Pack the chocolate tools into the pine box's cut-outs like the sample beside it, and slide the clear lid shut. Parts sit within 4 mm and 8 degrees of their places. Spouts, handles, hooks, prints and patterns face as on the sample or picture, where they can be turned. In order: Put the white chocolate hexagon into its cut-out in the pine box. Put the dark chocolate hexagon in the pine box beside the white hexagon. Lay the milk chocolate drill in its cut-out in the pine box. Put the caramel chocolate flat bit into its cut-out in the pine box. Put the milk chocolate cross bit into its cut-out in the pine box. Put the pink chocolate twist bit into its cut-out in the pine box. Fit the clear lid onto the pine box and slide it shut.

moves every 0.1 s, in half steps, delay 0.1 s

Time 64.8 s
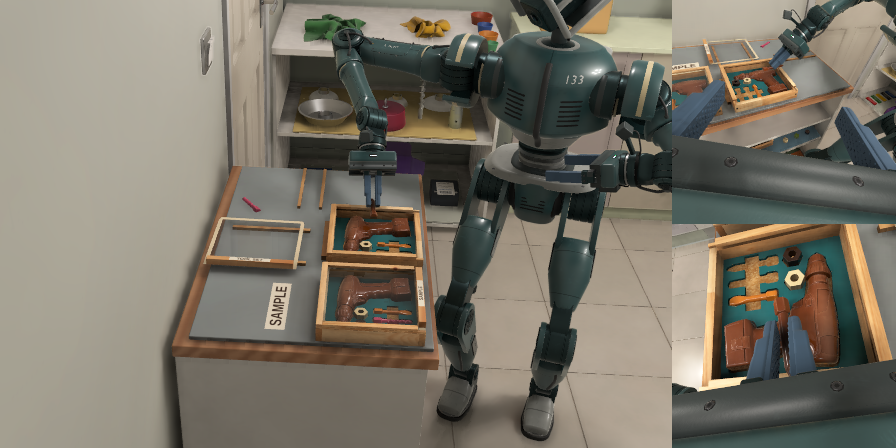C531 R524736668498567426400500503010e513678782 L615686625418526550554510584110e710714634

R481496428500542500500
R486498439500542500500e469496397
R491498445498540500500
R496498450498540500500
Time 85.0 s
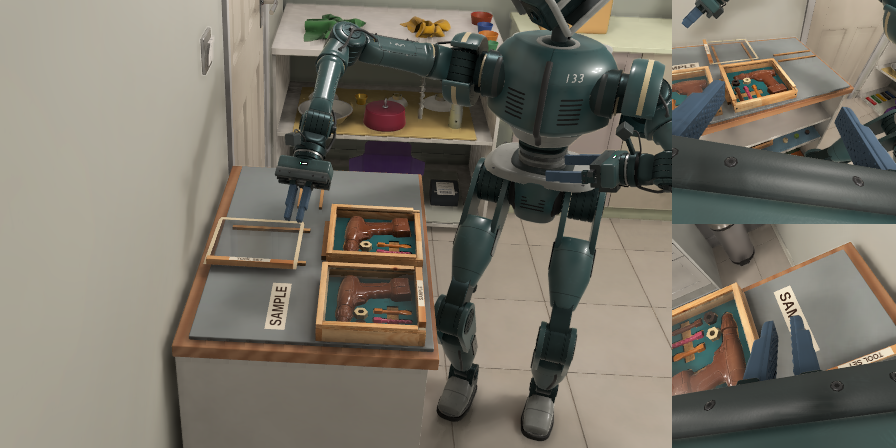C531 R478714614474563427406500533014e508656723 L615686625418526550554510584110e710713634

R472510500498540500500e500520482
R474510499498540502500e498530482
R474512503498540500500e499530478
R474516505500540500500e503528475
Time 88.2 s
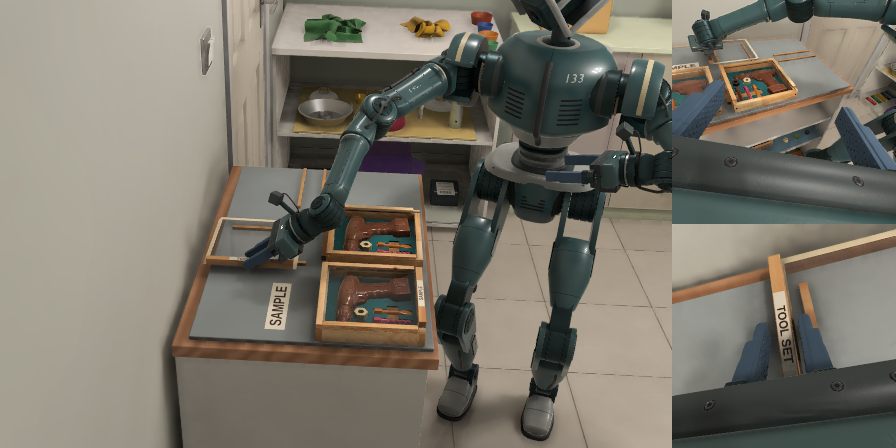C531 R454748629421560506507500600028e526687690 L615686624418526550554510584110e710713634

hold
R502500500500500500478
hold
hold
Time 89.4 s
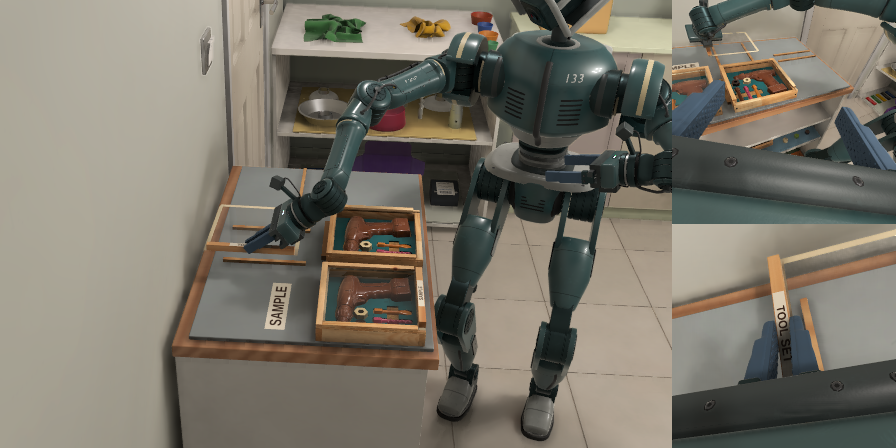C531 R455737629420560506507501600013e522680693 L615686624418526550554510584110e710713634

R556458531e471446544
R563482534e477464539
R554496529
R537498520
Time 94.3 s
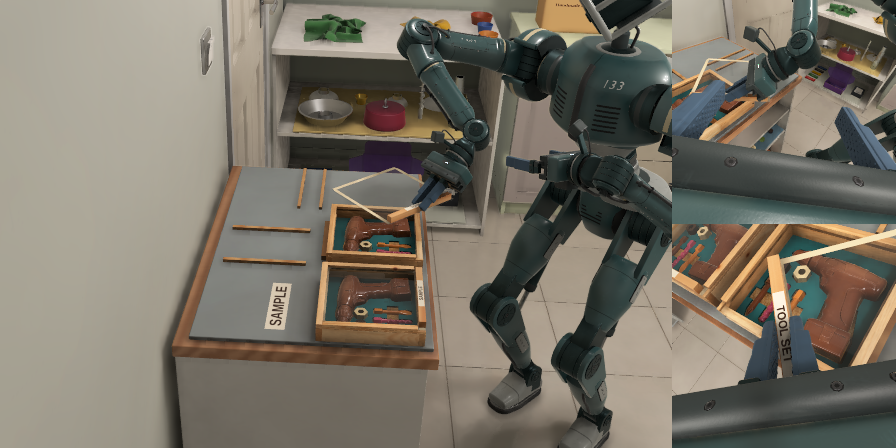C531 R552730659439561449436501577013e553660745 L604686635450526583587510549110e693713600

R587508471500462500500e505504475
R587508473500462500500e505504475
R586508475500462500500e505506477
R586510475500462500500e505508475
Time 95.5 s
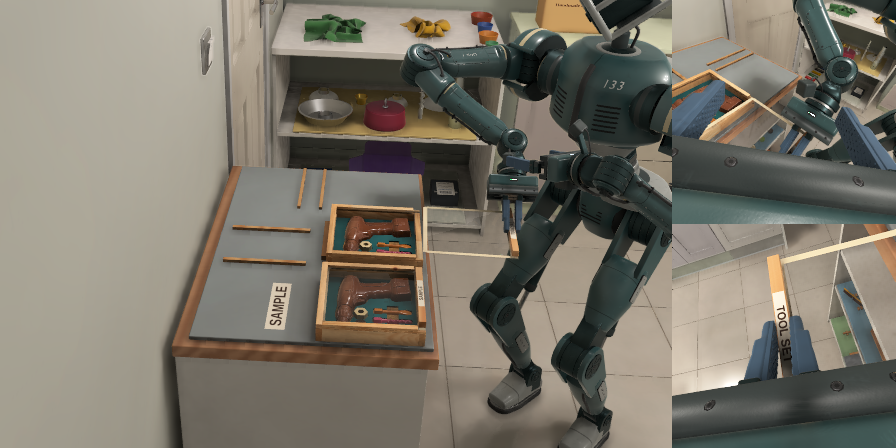C531 R603737645493561421400501509013e554671732 L604686635450526583587510549110e693713600

Re500510502
hold
R500500500498500502500
hold
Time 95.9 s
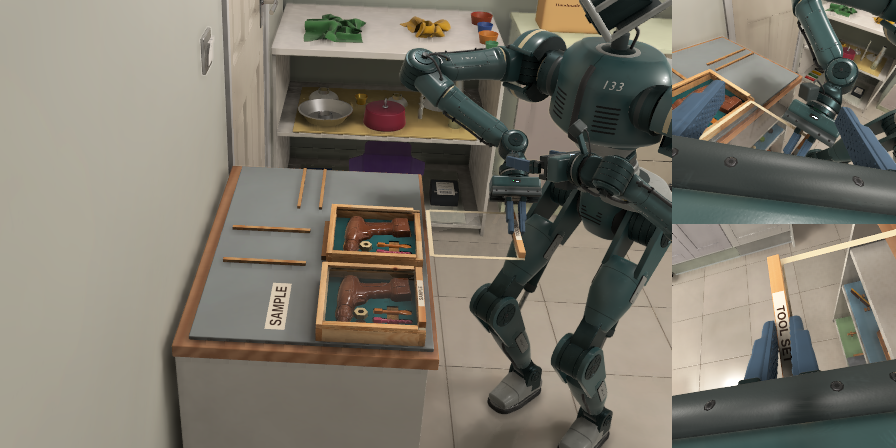C531 R604737644495561421400501507013e554674732 L604686635450526583587510549110e692713600

R500500502
hold
R496500502
R495502505
R489506509500500500500
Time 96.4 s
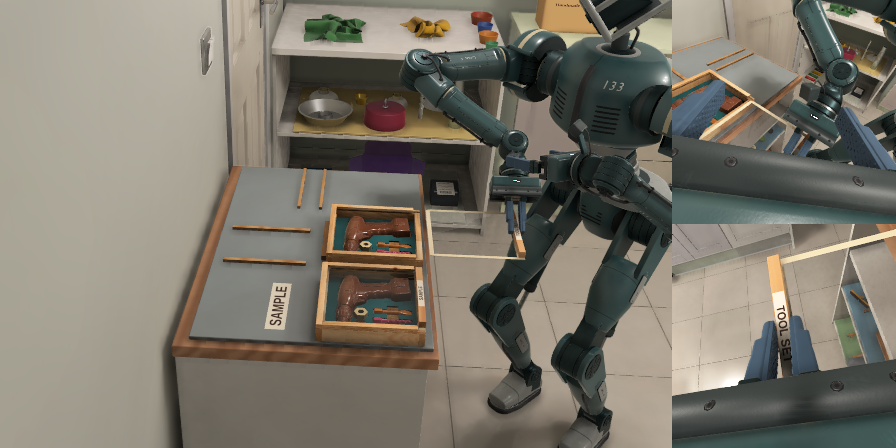C531 R604737645495560420400501507013e554675733 L604686635450526583587510549110e692713600

R488508514500500498500e491520525
R486510516e491538537
R484510514e489544544
R483512510e495548539
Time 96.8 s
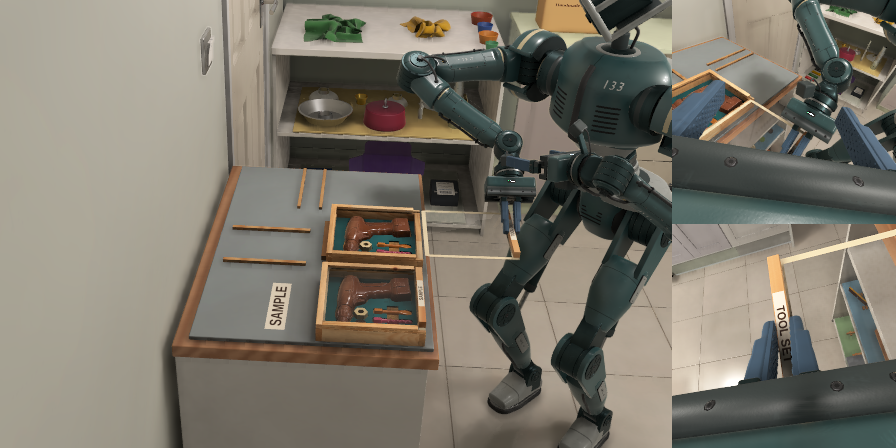C531 R601739648496561421400502507013e552681740 L604686635450526583587510549110e693713600

R483514506500502500500e496544535
R480512504e499526524
R480506502
R482502502
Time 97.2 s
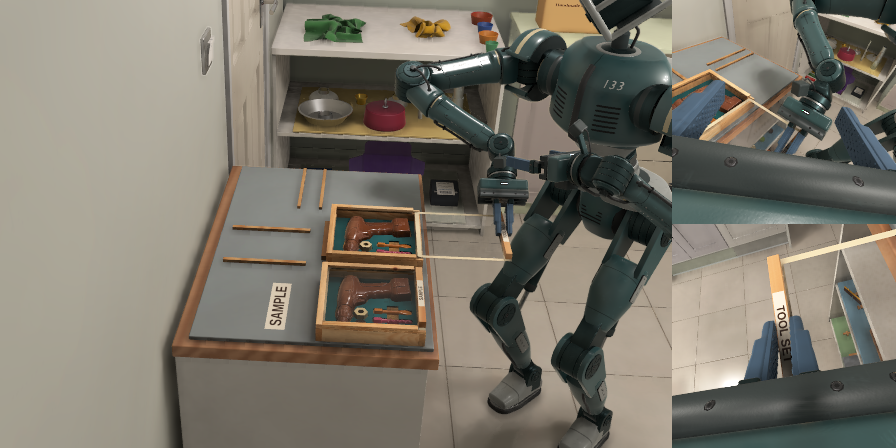C531 R598742649495560420400501507013e552687746 L604686635450526583587510549110e693713600

R484502500
R484504500
hold
hold
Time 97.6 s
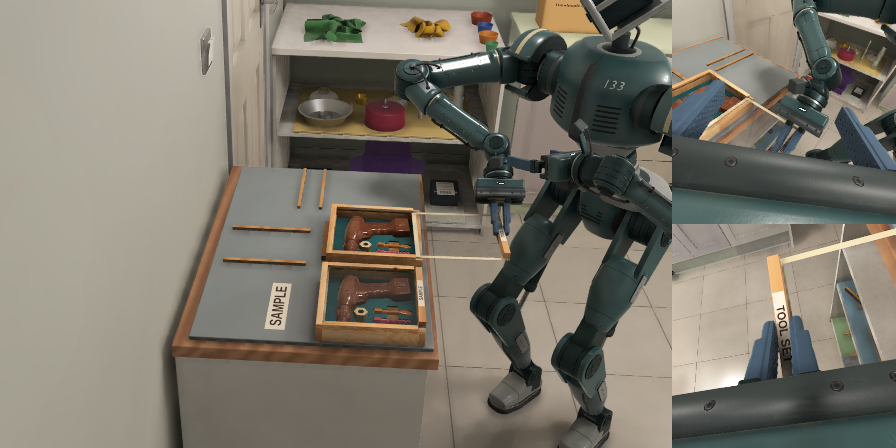C531 R597741650497560420400502505013e551687747 L604686635450526583587510549110e693713600

hold
R500500496
R512498497
R516500498504504498500
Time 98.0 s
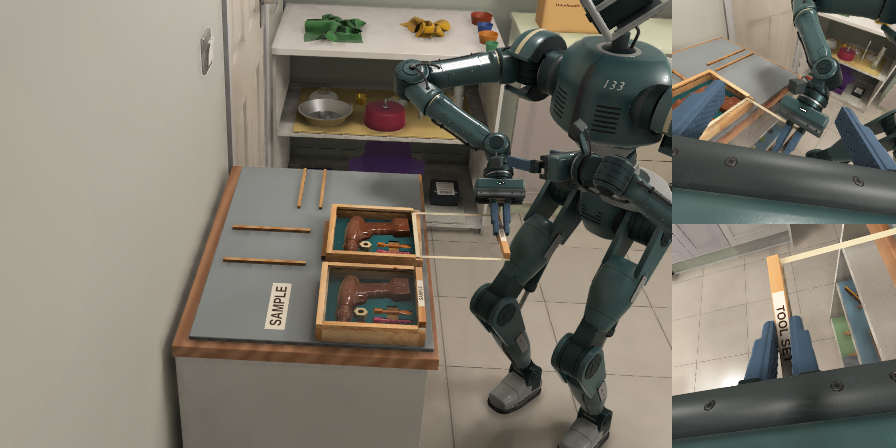C531 R598741649495560420400502507013e552687746 L604686635450526583587510549110e692713600

R514504500
R506502499
hold
hold
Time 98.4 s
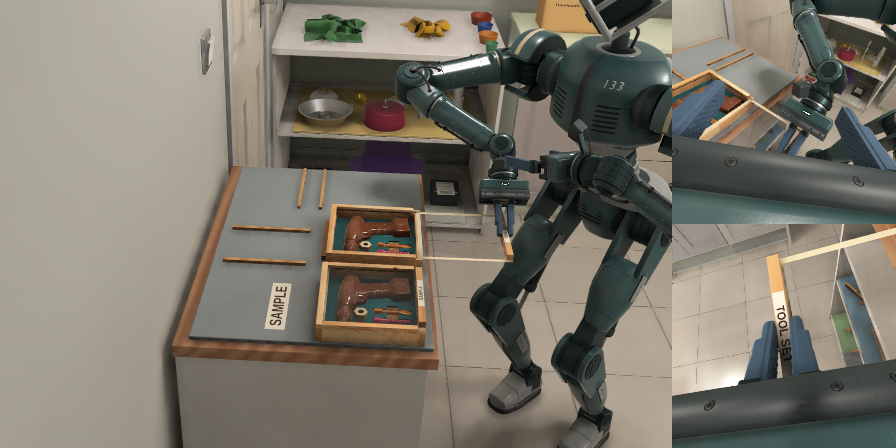C531 R600742649495561421400502507013e552688744 L604686635450526583587510549110e692713600

R492500501
R480500501
R470500500500502500500
R468502500e496488517
R458502501e495480523
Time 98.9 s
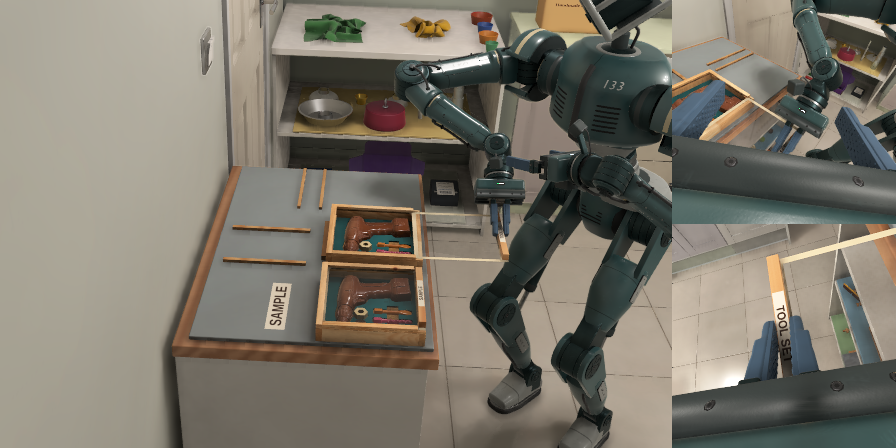C531 R596742649495561421400502507013e551687747 L604686635450526583587510549110e692713600

R444502503500500502500e494484535
R430500505e497494543
R422500506e498494547
R416500507498502502500e499488540
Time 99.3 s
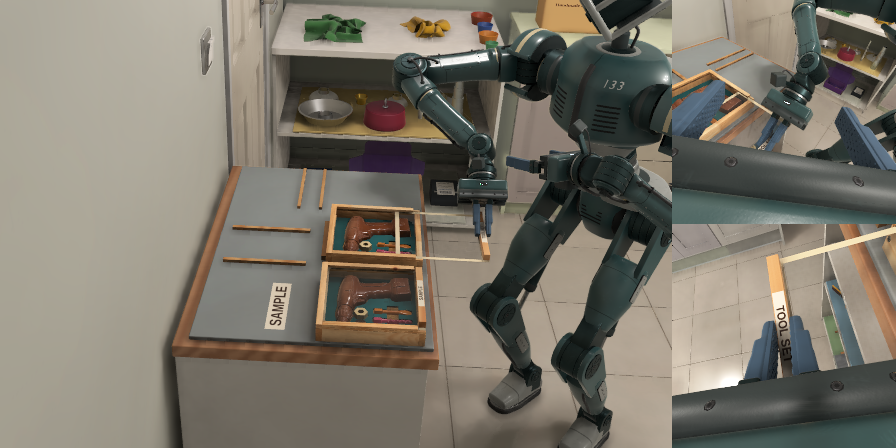C531 R585742650495562421400502508013e551684754 L604686635450526583587510549110e693713600

R416500507e501492536
R416498505500500502500e500484530
R418500504500500502500e500476516
R426498505e499468508
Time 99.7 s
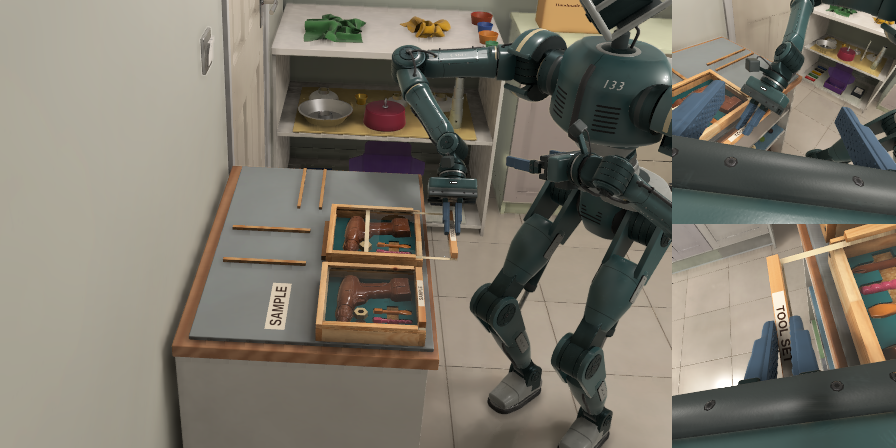C531 R567743651495561421400501508013e550681762 L604686635450526583587510549110e693713600

R436498506e500468502 Le498502500
R452500504
R468500502
R478500501
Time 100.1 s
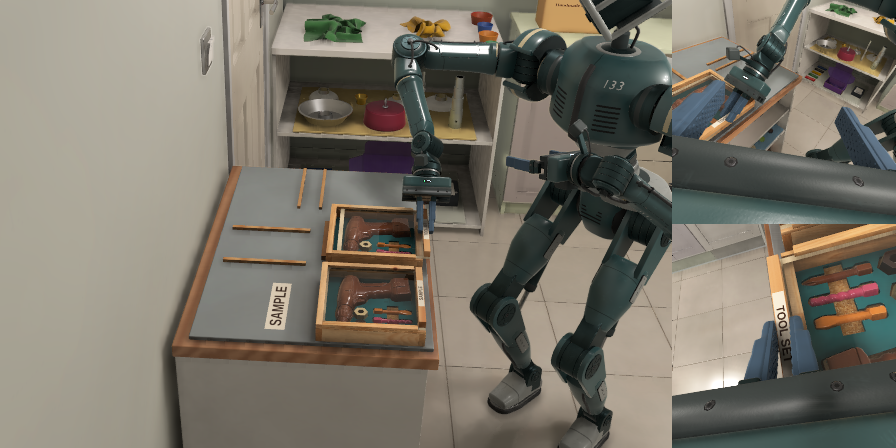C531 R553743652495561421400501508013e550675762 L604686635450526583587510549110e692713600

R482498502
R488498501
hold
hold
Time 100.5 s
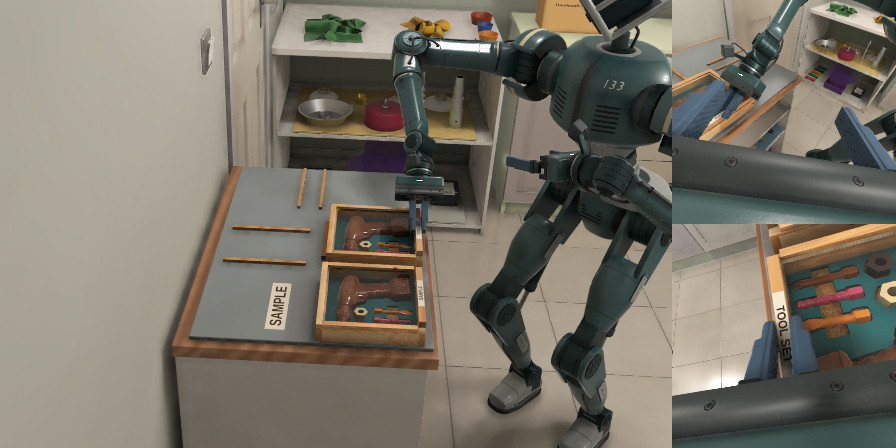C531 R550742653495561421400501507013e550672762 L604686635450526583587510549110e692713600

hold
R500500500
hold
hold
R498498500500500500500
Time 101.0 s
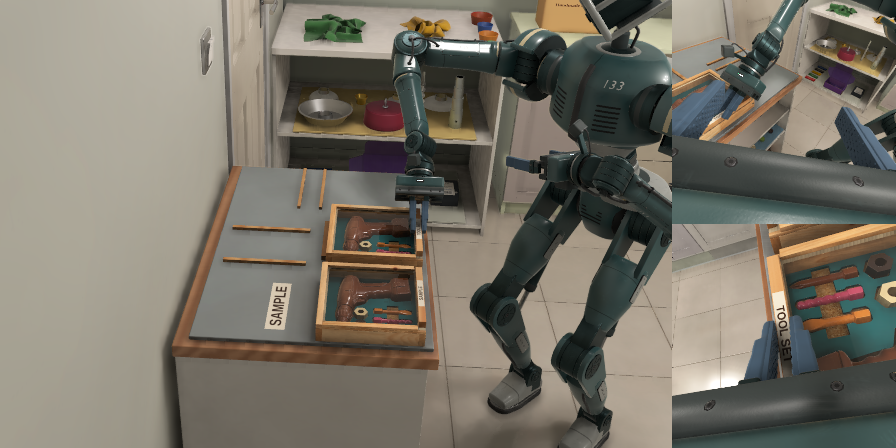C531 R550743653494561421400501507013e550672762 L604686635450526583587510549110e692713600

R498500500500500500513
R500500500500500500500
hold
hold
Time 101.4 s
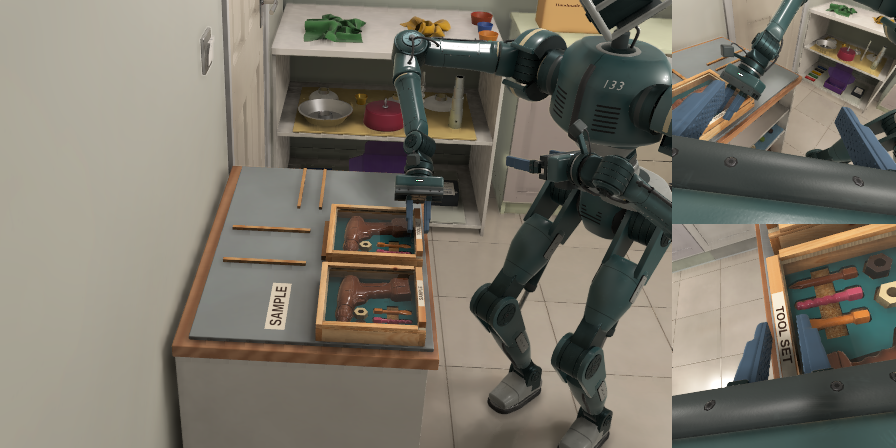C531 R550742653495561421400501507026e550672762 L604686635450526583587510549110e692713600

R500496500
R500486502
R500470504
R501452510
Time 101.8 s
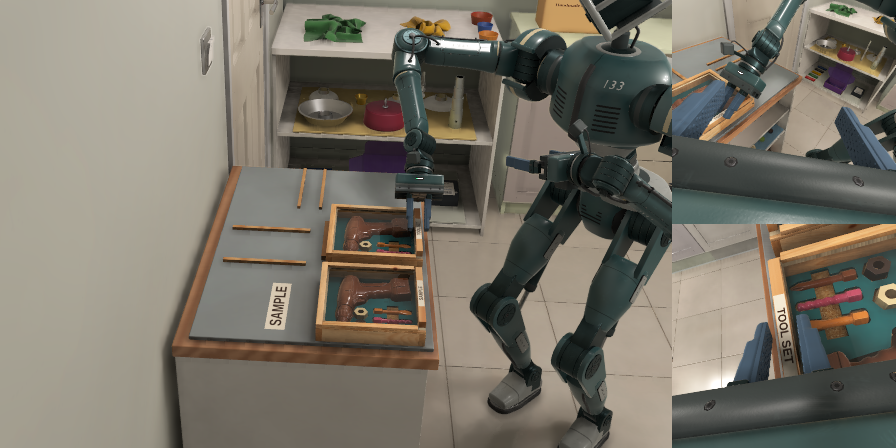C531 R550740653495561421400501507026e550671762 L604686635450526583587510549110e692713600

R501442520500500502500
R502436534e513448541
R503440538e516456544
R502454530e513474539
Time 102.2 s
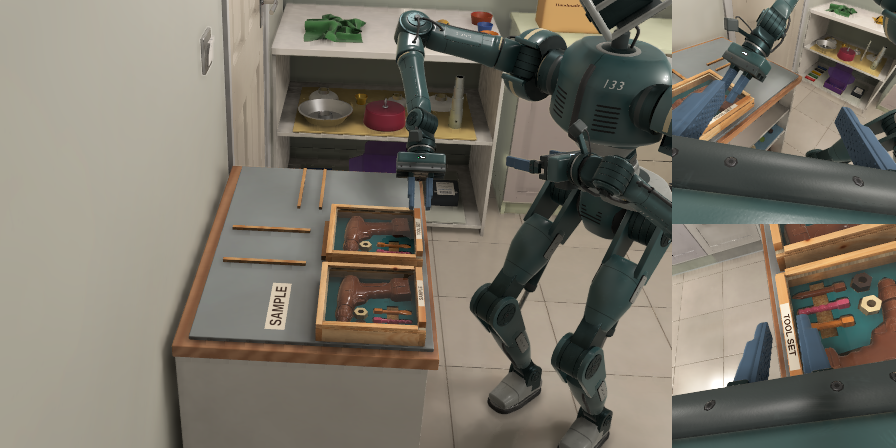C531 R550728658494561421400500508026e552661767 L604686635450526583587510549110e692713600

R502472518e507492527
R501488508e503498512
Re500500504
hold
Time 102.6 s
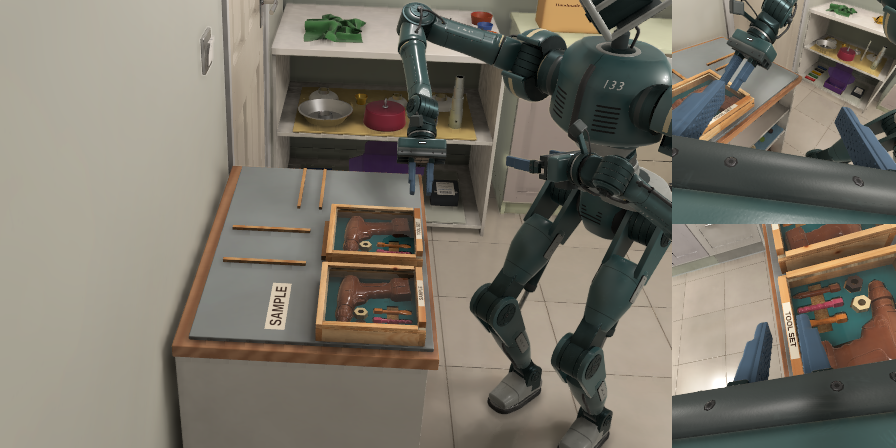C531 R551723662494561421400500507026e554658773 L604686635450526583587510549110e692713600

hold
hold
hold
hold
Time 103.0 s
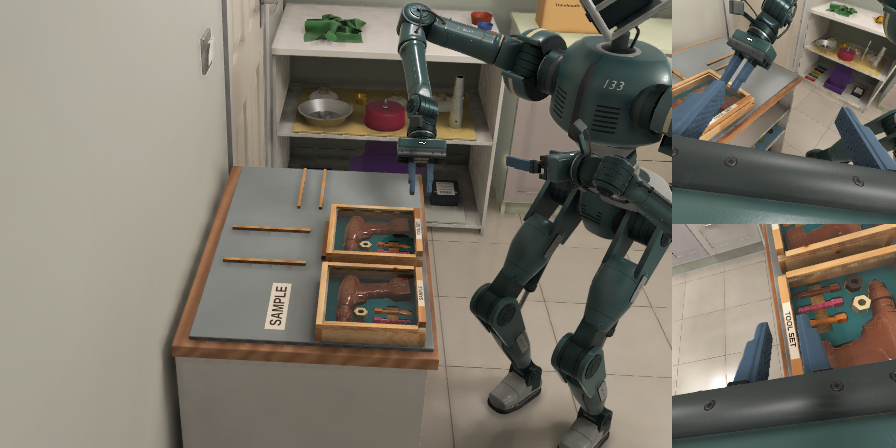C531 R551723662494561421400500507026e554658773 L604686635450526583587510549110e692713600

hold
hold
hold
hold
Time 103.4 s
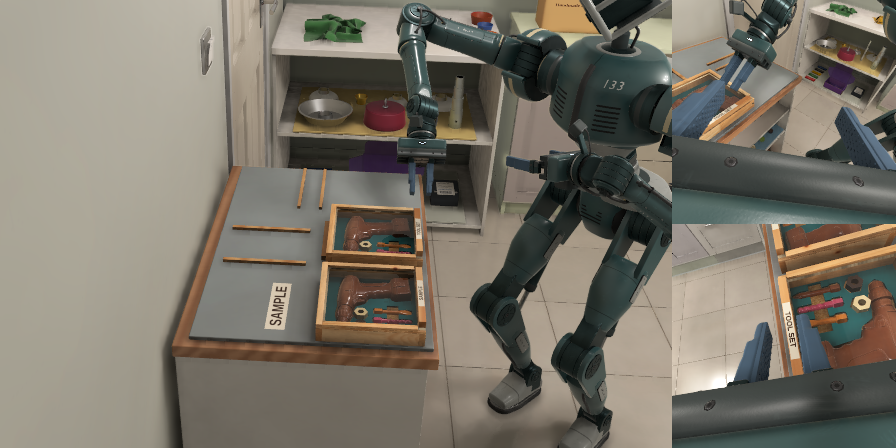C531 R551723662494561421400500507026e554658773 L604686635450526583587510549110e692713600

done
